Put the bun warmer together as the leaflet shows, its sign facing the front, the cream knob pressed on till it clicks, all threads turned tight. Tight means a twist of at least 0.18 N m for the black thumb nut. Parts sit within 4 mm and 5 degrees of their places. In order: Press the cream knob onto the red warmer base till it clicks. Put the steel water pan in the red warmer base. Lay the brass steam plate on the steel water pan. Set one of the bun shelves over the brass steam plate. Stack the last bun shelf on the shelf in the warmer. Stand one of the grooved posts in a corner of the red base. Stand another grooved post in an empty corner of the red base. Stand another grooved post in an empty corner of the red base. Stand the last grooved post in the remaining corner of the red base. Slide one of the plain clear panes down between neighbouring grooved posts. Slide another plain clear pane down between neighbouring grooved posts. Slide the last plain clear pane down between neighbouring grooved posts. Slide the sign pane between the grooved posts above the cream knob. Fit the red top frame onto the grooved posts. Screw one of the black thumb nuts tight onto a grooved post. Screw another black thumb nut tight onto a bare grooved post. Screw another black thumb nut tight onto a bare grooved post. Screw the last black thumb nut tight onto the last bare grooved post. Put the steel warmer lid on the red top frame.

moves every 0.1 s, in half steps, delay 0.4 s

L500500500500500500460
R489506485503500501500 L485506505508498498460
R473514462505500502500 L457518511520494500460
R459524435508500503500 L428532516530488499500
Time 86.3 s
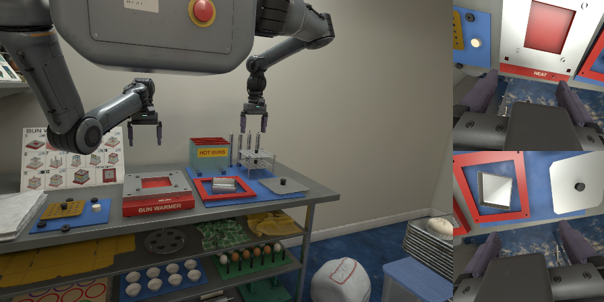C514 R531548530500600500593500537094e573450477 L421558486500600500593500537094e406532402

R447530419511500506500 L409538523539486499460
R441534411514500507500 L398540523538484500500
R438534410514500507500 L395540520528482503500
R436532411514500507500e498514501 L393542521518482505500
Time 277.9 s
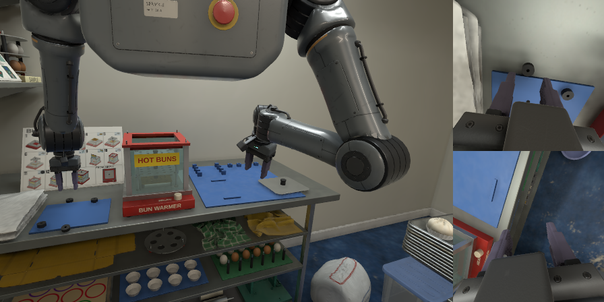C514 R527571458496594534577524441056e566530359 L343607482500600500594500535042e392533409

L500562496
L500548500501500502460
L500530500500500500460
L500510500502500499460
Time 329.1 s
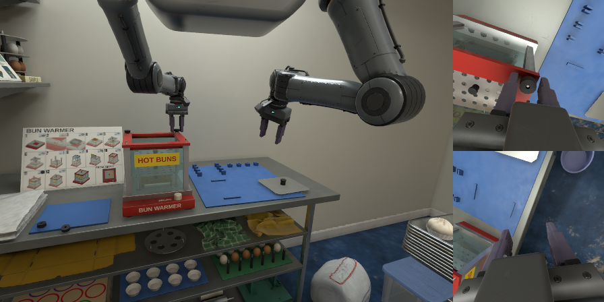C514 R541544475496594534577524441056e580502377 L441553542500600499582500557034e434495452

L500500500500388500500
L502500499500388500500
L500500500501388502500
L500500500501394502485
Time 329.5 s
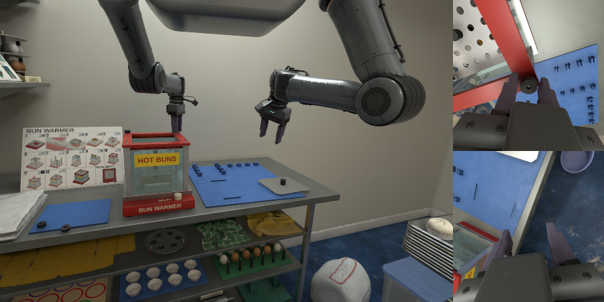C514 R541544475496594533577524441056e580502377 L441553542500600499509501600034e436494452

L500500500500434500500
hold
hold
hold
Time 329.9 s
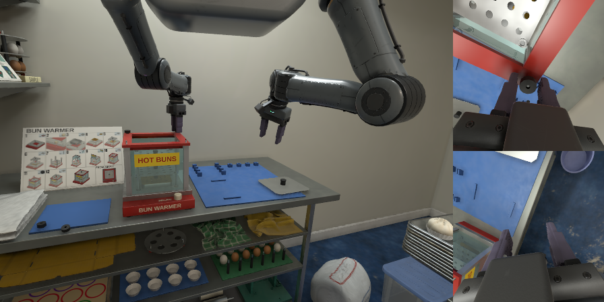C514 R541544475496594534577524441056e580502377 L441553542500600500430500571034e440491456

L500500500500500500500
hold
L500500500500500500494
hold
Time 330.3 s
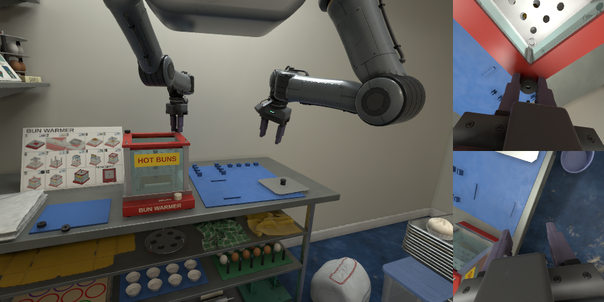C514 R541544475496594534577524441056e580502377 L441553542500600500412500548025e442489457

hold
L500500500500548500500e487516486
L500500500500596500500
L500500500500612500500
L500500500500614500500
L500500500500614500500
L500500500500612500500
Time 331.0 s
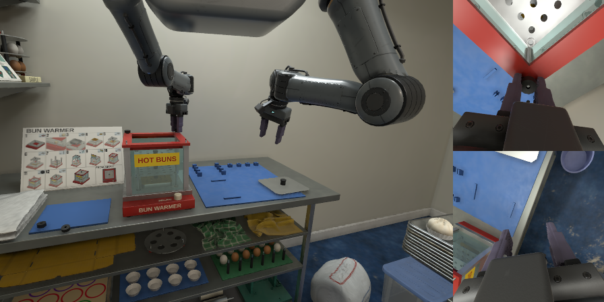C514 R541544475496594534577524441056e580502377 L441553542500600500420500560024e441490456

L500500500500612500500
L500500500500612500500
L500500500500612500500
L500500500500612500500
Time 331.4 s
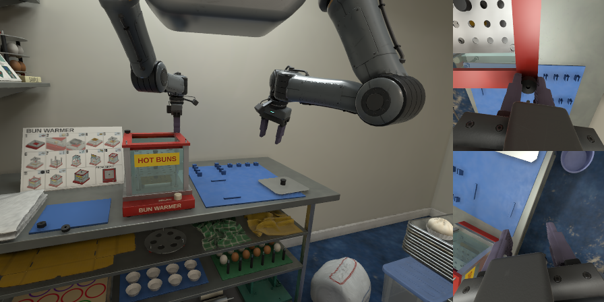C514 R541544475496594533577524441056e580502377 L441553542500600500494500600024e437494453

L500500500500612500500
L501500502500612500500
L501500502500610500500
L501500502500610500500
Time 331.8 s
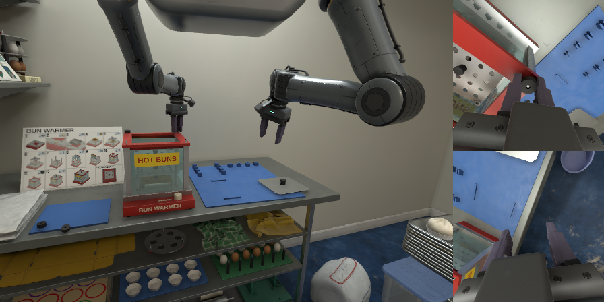C514 R541544475496594534577524441056e580502377 L441553542500600500572500569024e434495451

L500500500500612500500
L500500500500612500500e481476526
L501500502500612500500
L503500501500612500500
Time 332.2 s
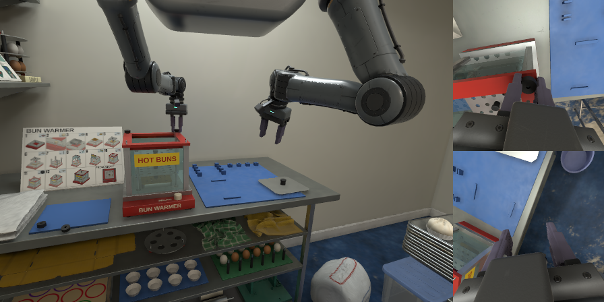C514 R540544475496594534577524441056e580502377 L441553542500600500600500491024e432494453

L503500501500612500500
L503500501500612500500
L502500499500612500500
L502500499500612500500
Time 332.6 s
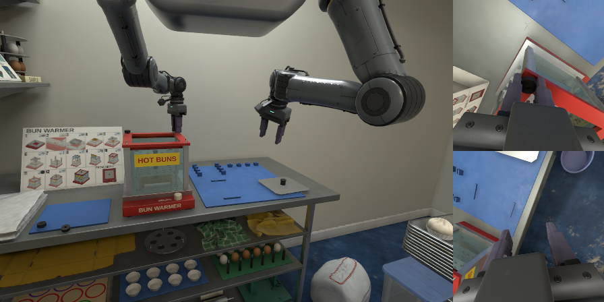C514 R540544475496594534577524441056e580502377 L441553542500600500558500418024e428489458

L500500500500612500500
L500500500500612500500
L500500500500612500500
L500500500500610500500e497480512
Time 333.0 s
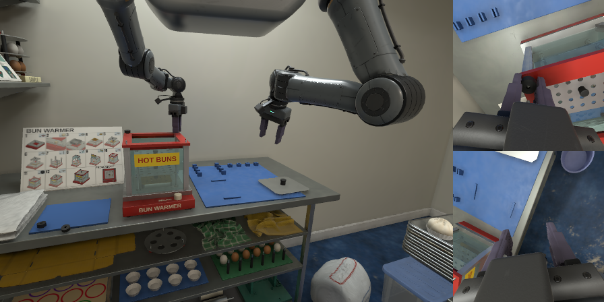C514 R540544475496594534577524441056e580502377 L441553542500600500475500403024e424482464

L500500500500612500500
L502500499500612500500
L500500500500612500500
L500500500500612500500
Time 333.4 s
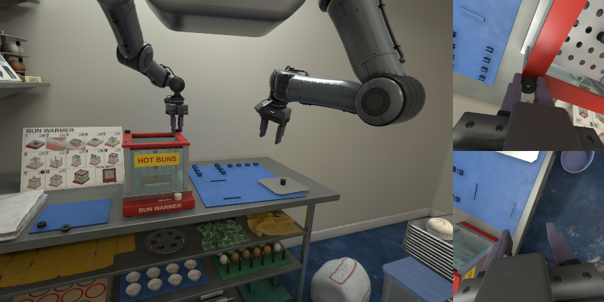C514 R541544475496594534577524441056e580502377 L441553542500600500410500456024e421475469

L500500500500612500500
L500500500500606500511e501490506
L500500500500564500500
L500500500500522500500
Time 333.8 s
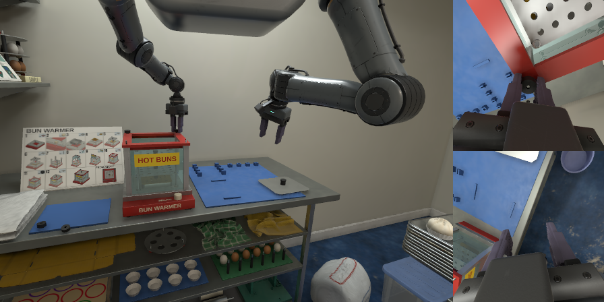C514 R541544475496594534577524441056e580502377 L441553542500600500408500539024e420470471

hold
hold
hold
L500500500500492500500
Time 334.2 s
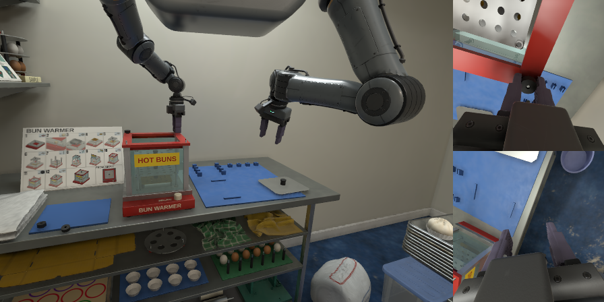C514 R541544475496594534577524441056e580502377 L441553542500600500455500589024e420468473

L500500500500450500500
L500500500500406500500
L500500500500388500500
L500500500500386500500
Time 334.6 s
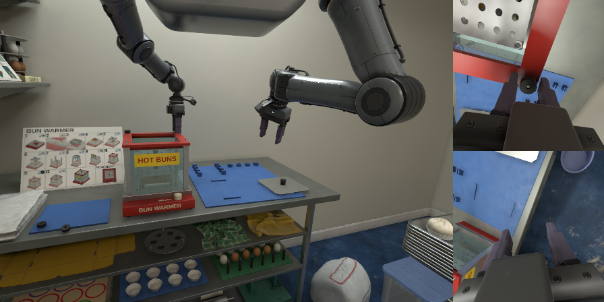C514 R541544475496594534577524441056e580502377 L441553542500600500457500590035e420468473

L500500500500386500500e503524488
L500500500500386500500
L502502499500384500500
L501500502501384502500
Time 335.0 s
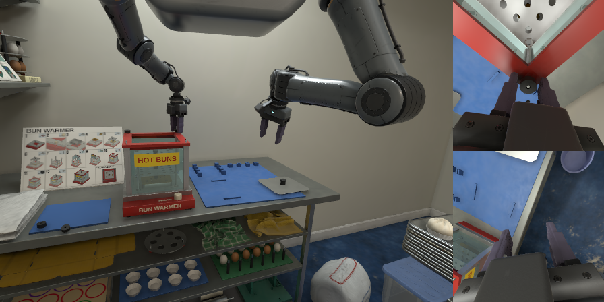C514 R541544475496594534577524441056e580502377 L441553542500600500414500551035e420470472

L500500500501386502500
L500500500500386500500e510530480
L500500500500386500500
L502500499500386500500
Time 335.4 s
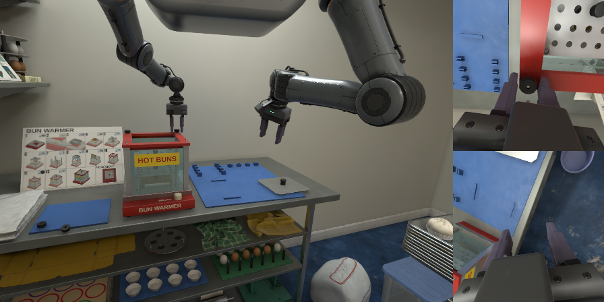C514 R541544475496594533577524441056e580502377 L441553542500600500406500466035e421475469

L500500500500386500500
L500502500500386500500
L500502500501386502500
L500500500499386503500
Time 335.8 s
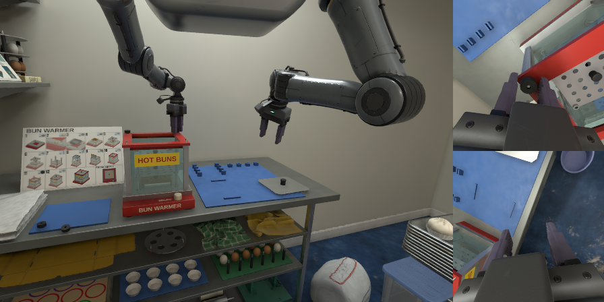C514 R541544475496594534577524441056e580502377 L441553542500600500467500406035e423481465

L500500500500386500500
L500500500500386500500
L500500500501386502500
L501500502501386502500
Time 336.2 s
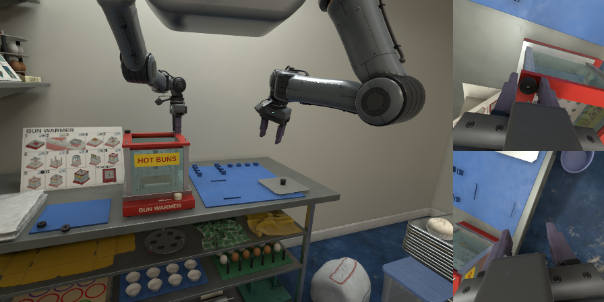C514 R541544475496594533577524441056e580502377 L441554542500600500552500414035e427488459

L500500500501386502500
L500500500501386502500
L500500500500386500500
L500500500500388500500
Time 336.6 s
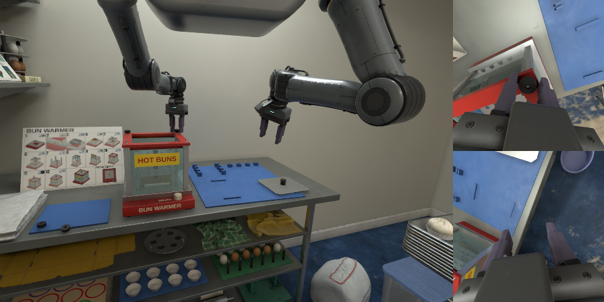C514 R541544475496594533577524441056e580502377 L441553542500600499599500486035e432493454

L500500500501388502500
L500500500501386502500
L500500500501386502500
L498500501501386502500
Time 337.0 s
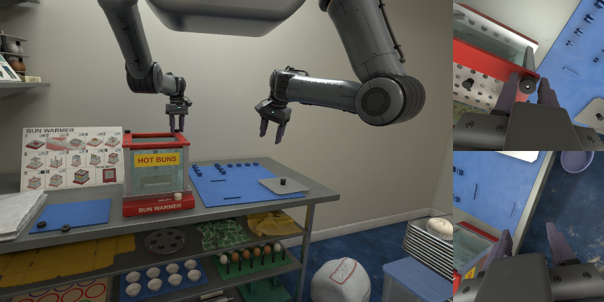C514 R541544475496594534577524441056e580502377 L441554542500600499574500567035e434495452

L500500500500384500500
L500500500500386500500
L500498500501386502500
L500500500501386502500e518478520
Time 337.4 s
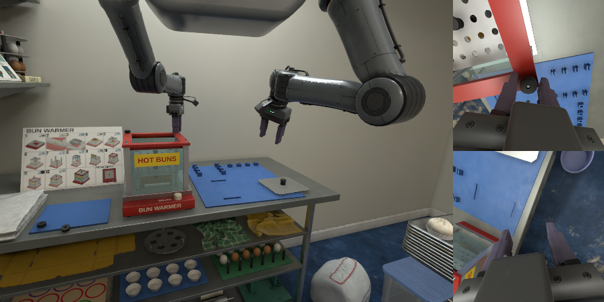C514 R541544475496594534577524441056e580502377 L441553542500600500496500600035e437494453

L498500501500386500500
L500500500498394501484
L500500500498434501500
L500500500
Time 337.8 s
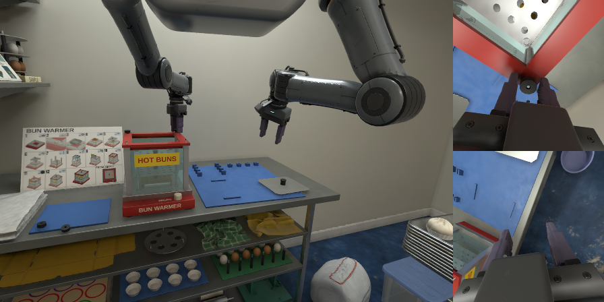C514 R541544475496594534577524441056e580502377 L441553542500600500420500560035e441490456

hold
hold
hold
hold
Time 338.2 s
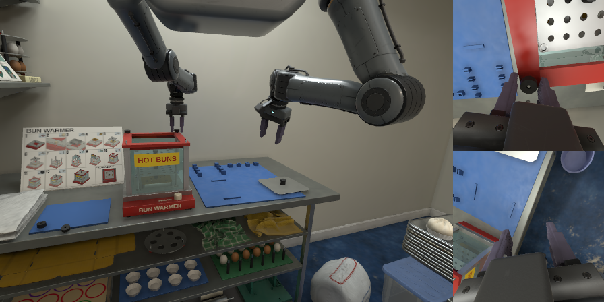C514 R541544476496594534577524441056e580502377 L441553542500600500400500492035e445484461

L501498502500500500493
hold
L501498502500500500504
hold
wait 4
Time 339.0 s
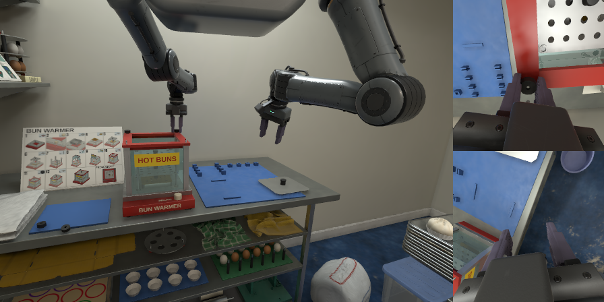C514 R541544475496594533577524441056e580502377 L441554542500600499400500491025e445484461

L503498501502548499500e488520484
L503498501502596499500
L503498501500612500500
L501498502500614500500
L501498502499614498500
L501498502499612498500
L502498499499614498500
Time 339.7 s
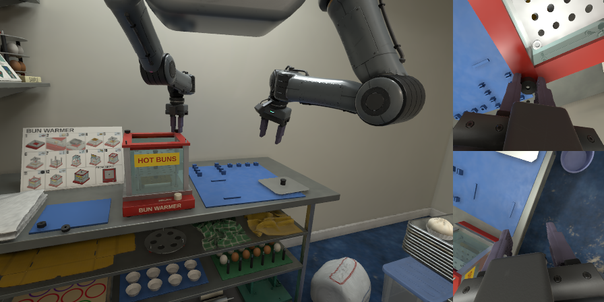C514 R540544475496594533577524441056e580502377 L441554542500600499407500537025e443488458

L502498499499614498500
L501498502499612498500
L501498502499612498500
L502498499499614498500
